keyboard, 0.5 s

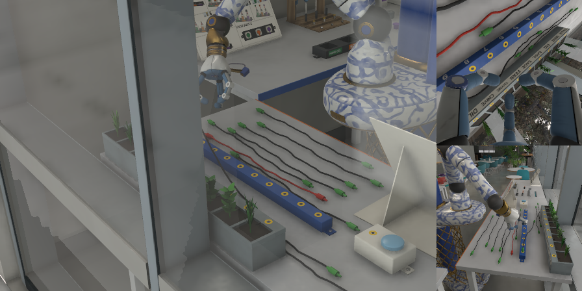R -53 854 1861, -8 72 -69, -26 -68 -69, 36, tips 0 -26 133, 23 13 132, -22 13 133. Base. Camera 1013, -2 47 88, 100 5 0

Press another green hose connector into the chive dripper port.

> d26 f15 s94 i21 q36 j15
